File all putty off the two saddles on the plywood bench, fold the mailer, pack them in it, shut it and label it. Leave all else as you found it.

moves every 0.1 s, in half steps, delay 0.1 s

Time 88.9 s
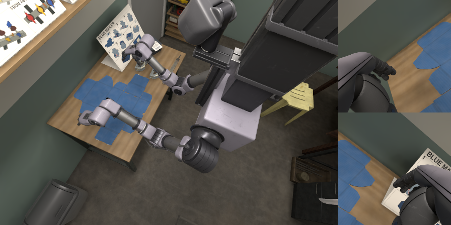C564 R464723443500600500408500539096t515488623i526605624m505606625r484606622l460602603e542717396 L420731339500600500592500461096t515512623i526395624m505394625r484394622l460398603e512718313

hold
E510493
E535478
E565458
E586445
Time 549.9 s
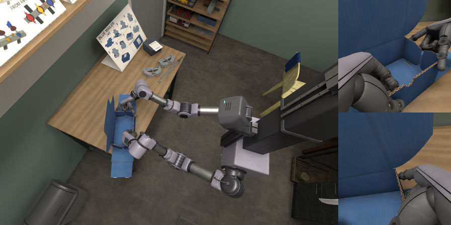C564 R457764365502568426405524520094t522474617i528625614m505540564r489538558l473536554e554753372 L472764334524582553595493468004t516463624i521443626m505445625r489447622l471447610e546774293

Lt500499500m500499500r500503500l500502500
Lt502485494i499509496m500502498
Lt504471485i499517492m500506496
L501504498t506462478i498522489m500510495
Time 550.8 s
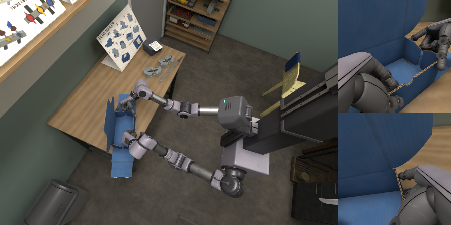C564 R457764365502568426405524520094t522474617i528625614m505540564r489538558l473536554e554753372 L472764334523582553595493469000t516459623i521445625m505448624r489451622l471449610e546775293

R503510497499498498500
R503512497498498494500
R505514496500498492500
R507516496500496492500
R507516494498496492500
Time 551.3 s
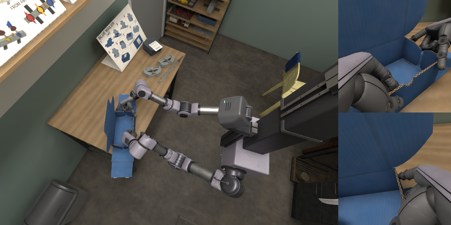C564 R458764365504567426406527519094t521474617i528625614m505540564r489538558l473536554e554751373 L472764334523582553595494469000t516459623i521445625m505448624r489451622l471449610e547775293

R507516494497494490500
R506516492497492490500
R506518490495492491500m500500499
R505518488495490491500i499492505m500499499
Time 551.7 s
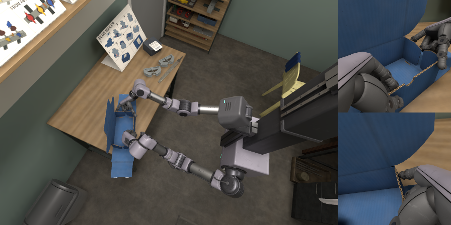C564 R458764365509566426406531517094t521475618i528627613m505540564r489538558l473536554e553747374 L472764334523582553595494469000t516459623i521445625m505449624r489451622l471449610e547775293

R506518486496488493500
R508516483496486493500
R510516483496488493500 L502508499
R510516483496490495500
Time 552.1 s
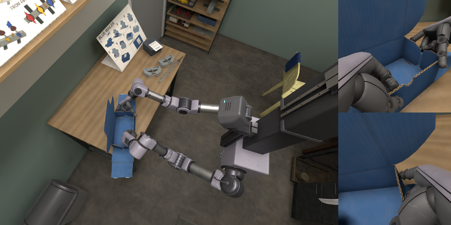C564 R458765365514565425407534512094t521475618i528628612m505540563r489538558l473536554e551741375 L472764334523582553595493469000t516459623i521445625m505449624r489451622l471449610e547775293

hold
R512516482
hold
hold
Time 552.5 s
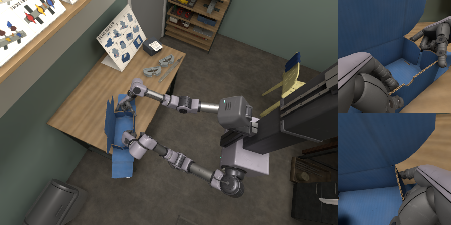C564 R457765364515564425407534511094t521475618i528628612m505539563r489538558l473536554e551739375 L472764334523582553595493469000t516460623i521445625m505449624r489451622l471449610e547775293

R508514485499494496500
R507512490
R506510492499496498500
R504508493
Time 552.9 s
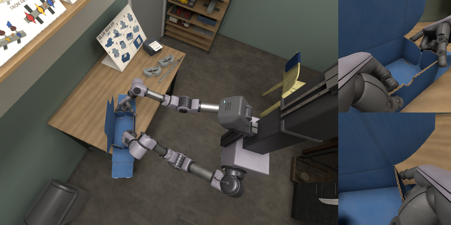C564 R457765365514564425407534512094t521475618i528627613m505539563r489538558l473536554e551739375 L472764334523582553595494469000t516460623i521445625m505449624r489451622l471449610e547775293

R506508492
hold
hold
Rt499496497i501505496m500501501
Rt499494496i501506495
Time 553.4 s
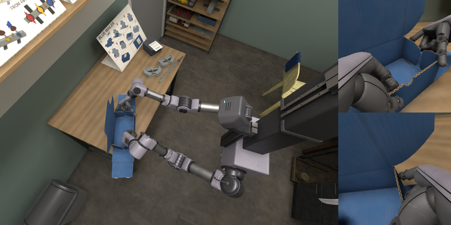C564 R457765365514565425407534512094t521474617i528626613m505539563r489538558l473536554e551739375 L472764334523582553595494469000t516460623i521445625m505449624r489451622l471449610e547775293

Ri501506495
Rt500497498i501506495
Rt500499500
hold
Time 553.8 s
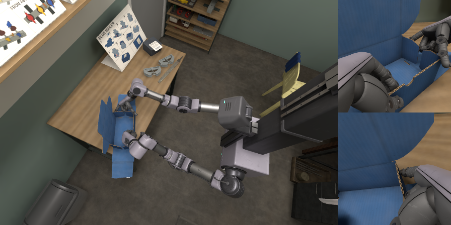C564 R457765364515564425407534511096t520468613i529635607m505540564r489538558l473536554e551738375 L472764334523582553595494469000t516460623i521445625m505449624r489451622l471449610e547775293

Rt500501501i500501499m500499500
Ri500501499
Ri500501498 Lt504465480m500509495
Ri500502498
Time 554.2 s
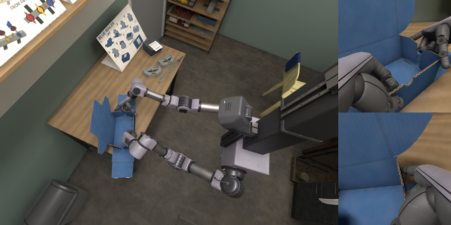C564 R458765364516564425407535510096t520469614i530638603m505540564r489538558l473536554e551738375 L472764334523582553595494469000t516460623i521445625m505449624r489451622l471449610e546775293

Ri500502498
Ri500502497m500501500
hold
Rt500501500i500501498m500502500
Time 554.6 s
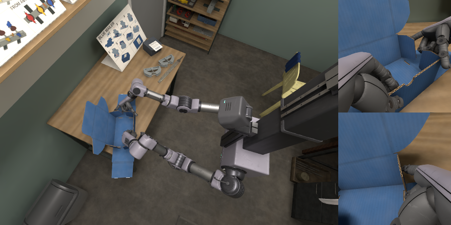C564 R458765364516564425407535510096t520469614i530641601m505540564r489538558l473536554e551738375 L472764334523582553595494469000t516460623i521445625m505449624r489451622l471449610e547775293

Ri500502497m500501500
R502500501
R506498507498502501500t500503501i500503496m500499500 L500506500
R507498510t500503502 L500506500499504498500
R508498514498502501500t500501501 L502504499
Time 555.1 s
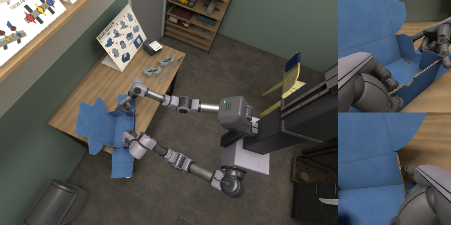C564 R458765365515563424407535511096t520470614i530641601m505541564r489538558l473536554e551740376 L472764334523582553595493469000t516459623i521445625m505449624r489451622l471449610e546775293

R509496518498502499500t499499500 L500504500499506498500
R509496518498502499500 L501504502500508500500
R507494519498504499500 L501504502500510500500
R508496521498504499500t500499499 L501504502499512498500m500510494
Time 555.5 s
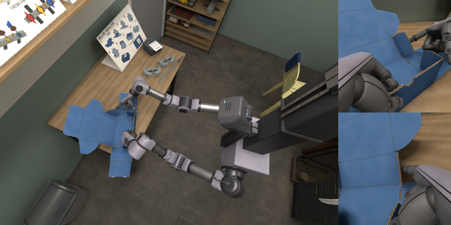C564 R460764368514562423407536512096t520470615i530641600m505540564r489538558l473536554e552743378 L472764334525582552593494465000t516459623i521445625m505448624r489451622l471449610e545774292

R506498523t500499499 L500504500499514498500
R504500522498502499500 L500504500500514500500
R503500520498504499500t500499500 L500504500500514500500
R505502517498504501500 L501504502499514498500
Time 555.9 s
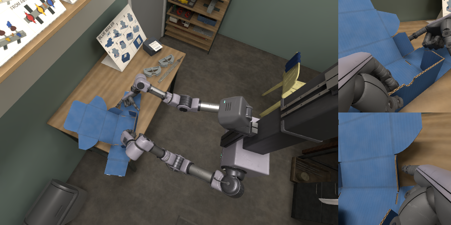C564 R461763373513561422408537514096t520469614i530641600m505540564r489538558l473536554e553744380 L472764334530582549590494456000t515459623i521445625m505448624r489451622l471449610e543773290

R504504515498502501500 L501504502499514498500
R501502512498502499500 L501504502499512498500
R500500508 L500506500499510498500t504466481i498521490m500511494r500506497
R499500504 L500506500500508500500
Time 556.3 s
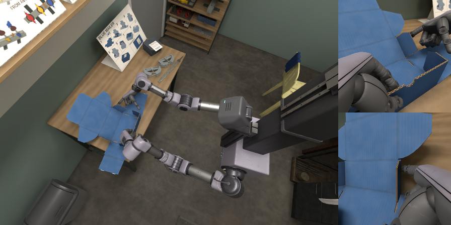C564 R462764376511560420408537515096t520470615i530641600m505540564r489538558l473536554e554745382 L472764334534582546586493449000t515459623i521446625m505448624r489450622l471449610e541771289

L502508499500506500500
L502510499r500503499
hold
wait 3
R504502499
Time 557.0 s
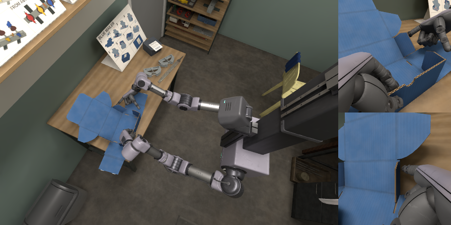C564 R461764376511560420408537515096t520470615i530641600m505540564r489538558l473536554e554744383 L472764334535582546584494446000t515459623i521446625m505448624r489452621l471449610e540771288

hold
hold
hold
R495504497490510494500
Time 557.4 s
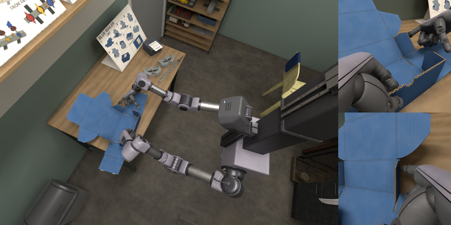C564 R462764376511560420408537515096t520470615i530641600m505540564r489538558l473536554e554745383 L472764334535582546584494446000t515459623i521446625m505448624r489452621l471449610e540771288

R488508495480522489500
R486510494476524488500
R483510492478524488500
R481514493479524483500
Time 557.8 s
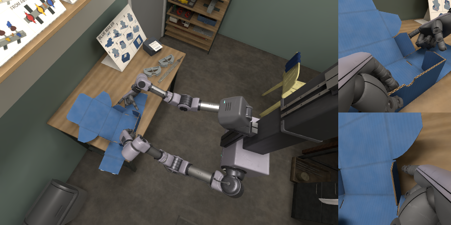C564 R459765375504549413413545521096t520470615i530641600m505540564r489538558l473536554e554746383 L472764334535582546584494446000t515459623i521446625m505448624r489452621l471449610e540771288

R480514489478520481500
R483508482487512489500
R486504473493506496500
R491504469
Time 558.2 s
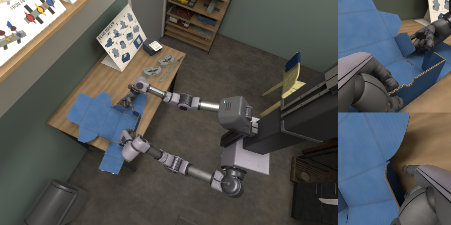C564 R455767372496536407422558525096t520470615i530641600m505540564r489538558l473536554e553743382 L472764334535582546584494446000t515459623i521446625m505448624r489452621l471449610e540771288

R496500472499502502500
R506496484499494511500
R518494499499484517500
R526490509503476520500i500503497
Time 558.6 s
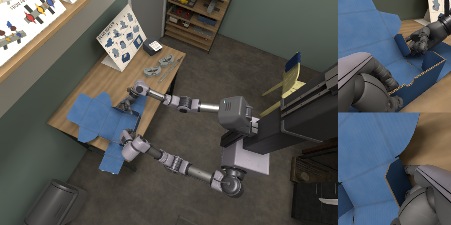C564 R454767367496534406421556524096t520470615i530641600m505540564r489538558l473536554e554747380 L472764334535582546584494446000t515459623i521445625m505448624r489452621l471449610e540771288

R528488511507474519500
R527486509513474515500i500503497
R529490506516478514500i500501498
R529490498520486513500i500501498
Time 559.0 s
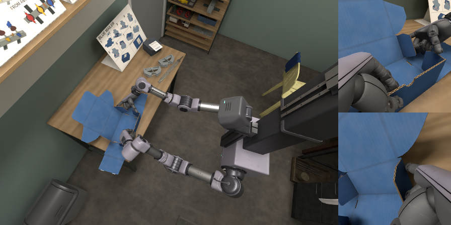C564 R460765369508539408411544511096t520470615i530645595m505540564r489538558l473536554e555748383 L472764334535582546584494446000t515459623i521446625m505448624r489452621l471449610e540771288

R528494490522496511500i500502497
R517496479521510507500
R507500473516522504500i500503496
R500500479507516502500
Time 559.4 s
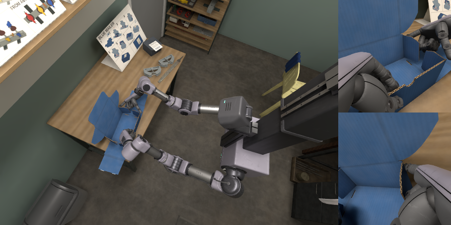C564 R465763368506554416408535516096t520470615i530645595m505540564r489538558l473536554e557758378 L472764334535582546584494446000t515460623i521446625m505448624r489452621l471449610e540771288

hold
R499500498500500500500
Ri500501498
Ri500497504
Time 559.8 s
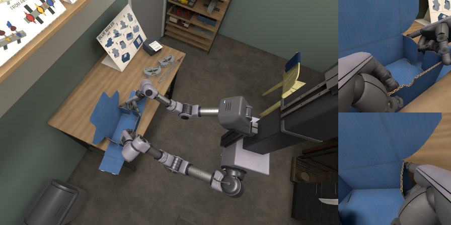C564 R464764366499557418409534524096t520470615i531647593m505540564r489538558l473536554e558762374 L472764334535582546584494446000t515459623i521446625m505448624r489452621l471449610e540771288

Ri498488514
hold
hold
hold
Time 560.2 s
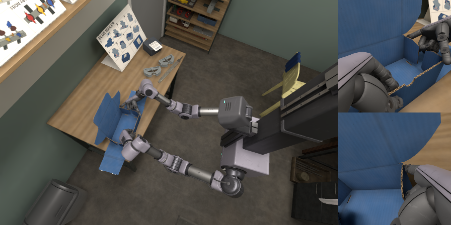C564 R464763366499557418409534525096t520470615i530640601m505540564r489538558l473536554e558762374 L472764334535582546584494446000t515459623i521446625m505448624r489453621l471449610e540771288

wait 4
Lt505466481i498521489m500511494r500502499
hold
hold
Ri500503496
Ri501505494
Ri501505494
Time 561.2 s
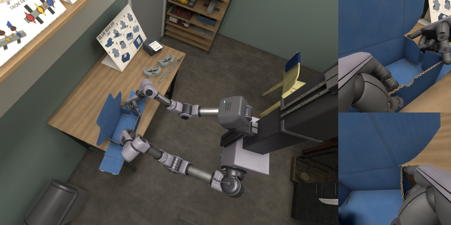C564 R464763366498557418409534525096t520470615i530639603m505540564r489538558l473536554e559762374 L472764334535582546584494446000t515459623i521446625m505449624r489453621l471449610e540771288

Ri501505494
Ri501505494
Ri500503496
hold
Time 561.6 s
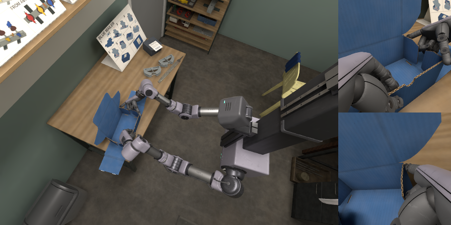C564 R464764366499557418409534525096t520470615i531645595m505540564r489538558l473536554e558762374 L472764334535582546584494446000t515459623i521446625m505448624r489453621l471449610e540771288

hold
Ri500501499
Ri500501498
hold
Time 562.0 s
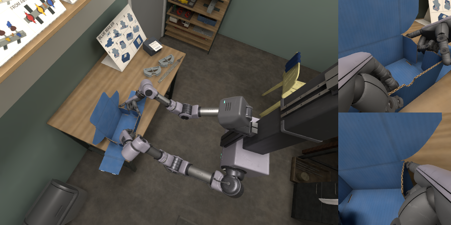C564 R464764366499557418409534524096t520470615i531647593m505540564r489538558l473536554e558762374 L472764334535582546584494446000t515459623i521446625m505448624r489453621l471449610e540771288

Ri500500499
Ri500501498
Ri500497503
Ri499493509
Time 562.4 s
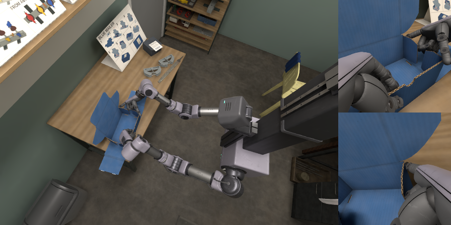C564 R464763366499557418409534524096t520470615i531647593m505540564r489538558l473536554e558762374 L472764334535582546584494446000t515459623i521446625m505449624r489453621l471449610e540771288

hold
hold
hold
hold
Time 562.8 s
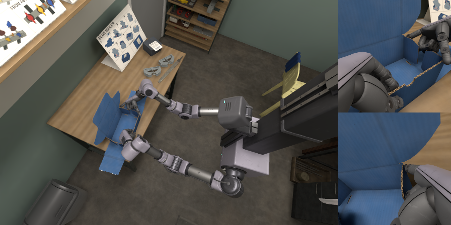C564 R464763366498557418409534525096t520470615i530642599m505540564r489538558l473536554e558762374 L472764334535582546584494446000t515459623i521446625m505449624r489453621l471449610e540771288

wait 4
R502502493499502498500
R504502493500504500500
R504504493500506500500
R504504493500506500500
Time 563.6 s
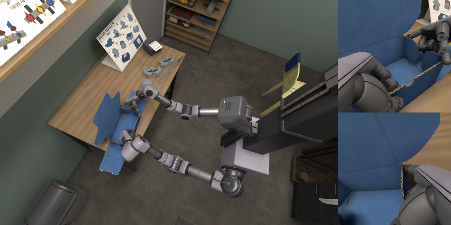C564 R464763366497557418410533527096t520470615i530642599m505540564r489538558l473536554e559763373 L472764334535582546584494446000t515459623i521446625m505449624r489453621l471449610e540771288

R504506493501504502500
R505508495502502506500
R505510495502500506500
R505510495502498506500m500499501
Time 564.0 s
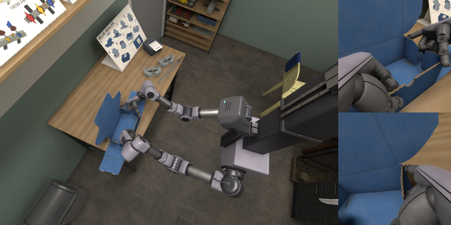C564 R464763365492557419410531531096t520470615i530641600m505541563r489538558l473536554e560766372 L472764334535582546584494446000t516460623i521446625m505449624r489453621l471449610e540771288

R505512495502498506500m500499503
R507514494502500506500m500498504
R507512494501500504500t499498498m500499504
Rt499497498
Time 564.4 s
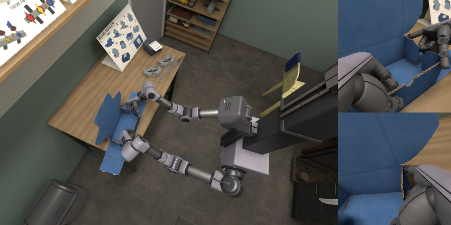C564 R464764366489559420409526531096t521469615i530641600m505540564r489538558l473536554e561767371 L472764334535582546584494446000t516460623i521446625m505449624r489453621l471449610e540771288

Rm500501502
R507512494t499500500
Rt499501501m500502501
hold
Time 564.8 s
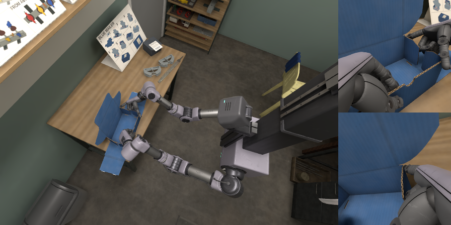C564 R464764365489559420409526531096t521468613i530641600m505540564r489538558l473536554e561768371 L472764334535582546584494446000t516459623i521446625m505449624r489453621l471449610e540771288

hold
Rt499499499m500499500
Rt499497498m500498500
Rm500497500
Lt502482493i499511496m500506497r500501499
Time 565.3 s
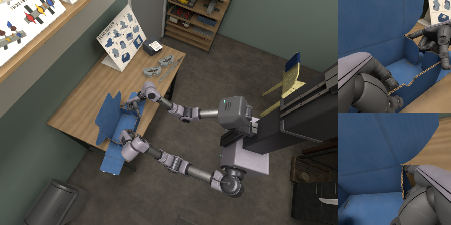C564 R464764365489559420409526531096t521468613i530641600m505541563r489538558l473536554e561768371 L472764334535582546584494446000t516459623i521446625m505449624r489453621l471449610e540771288

Rt499500500 Lt500499500i500500501m500500501r500500501
Rm500500501 Lt500501500i500499500m500499500r500499500l500499500
Lr500499500
Lt500500499i500499499m500498499r500498500l500498500
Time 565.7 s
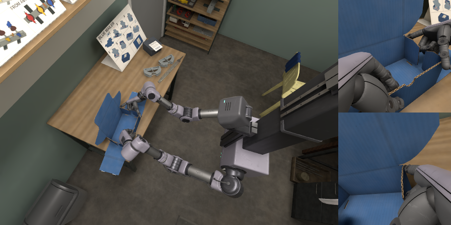C564 R464764365489559420408525531096t521468613i530641600m505539563r489538558l473536554e561768371 L472764334535582545584494446000t516462624i521444626m505448624r489452621l471449610e540771288

Lm500498500r500498500l500498500
Lt500504500i501495500m500494501r500495500l499495500
Lt499509500i501490500m500490501r499492500l498489500
Lt499511500m500489501r499488500l497485500
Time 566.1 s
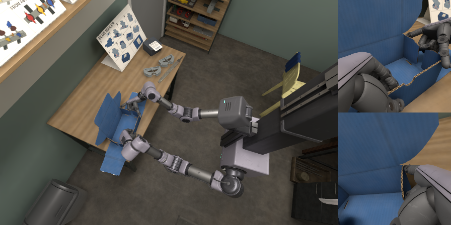C564 R464764365489559420408526531096t521467613i530641601m505539563r489538558l473536554e561768371 L472765334536582545584493446004t516463624i521443625m505445624r489450621l471446610e540771288

Rt499502501i500497503m500502502 Lt499507501r499491500l498490500
Rt499503502i500496504m500503502 Lm500496501r499490501l499495500
Ri499496504m500503503
Rt499504503m500502504 L502500499
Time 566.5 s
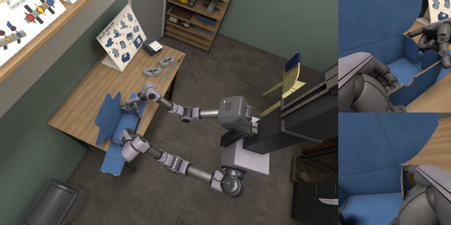C564 R464764365489559420408526531096t521468613i530639602m505541563r489538558l473536554e561768371 L472765334536582545584493446024t515473624i522434625m505435625r488437621l468433610e540771288

Rt499504503m500500504 L502496499r500499500
Rm500498503 L501496498
L501496498
hold
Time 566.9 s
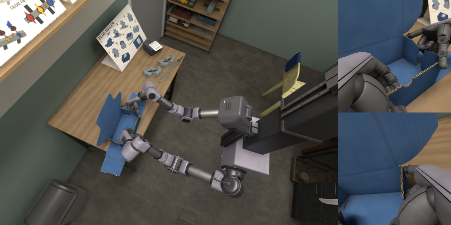C564 R465764365490559420408526531096t523472617i530638604m505542566r489538558l473536554e561768371 L472764335536582545584493446024t515473625i522434625m505434625r487433622l468433610e540771288

hold
hold
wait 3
L492482488t500502500i500497501m500497500r500497500l499497500
L485464477
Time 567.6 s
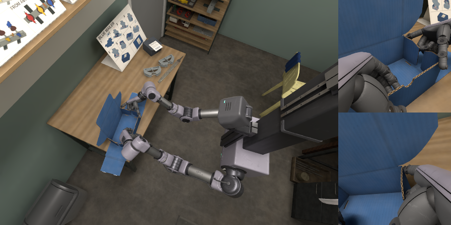C564 R465764365490559420408526531096t523472616i530637604m505541566r489538558l473536554e561768371 L472764334536582545584493446024t515473625i522434625m505434625r487433622l468433610e540771288

L482458472
L482458474i500499500m500499500
L483458476
L483462476
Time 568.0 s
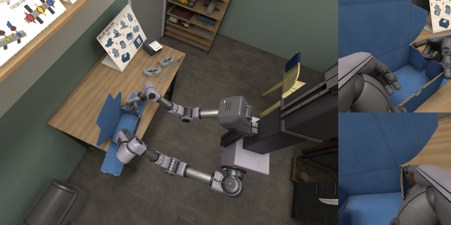C564 R464764365489559420408526531096t523471616i530637604m505541566r489538558l473536554e561768371 L468754329536582545584493446029t514475625i522431626m505431625r487431622l467430610e534765284

L491476484
hold
hold
hold
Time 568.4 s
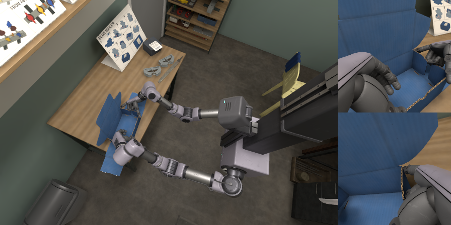C564 R464764365489559420408526531096t523471616i530637604m505541566r489538558l473536554e561768371 L466750326536582545584493446029t514475625i522431626m505431625r487431622l467430610e531760281

Lt501500500
Lt515494500i501490501m500495501r500499500
Lt540476492i503465497m500474504r499488502l499496500
Lt550456477i506440482m500443496r497468501l497485498
Lt535442461i506443474m500430480r494440486l492462488
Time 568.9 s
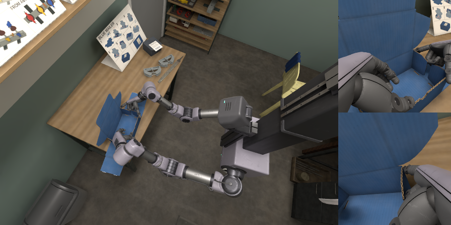C564 R464764365489559420408526531096t523471616i530637604m505541566r489538558l473536554e561768371 L466750326536582545584493446036t544462622i525407626m505414629r487423623l467427610e531760281

Lt500442457i504463476m500451479r494441475l491458481
Lt488464472i502486487r496461477
Lt490485489i501496495m500491492r499490492l497488490
Lt495498501i500503503m500503503r500502502l499496496
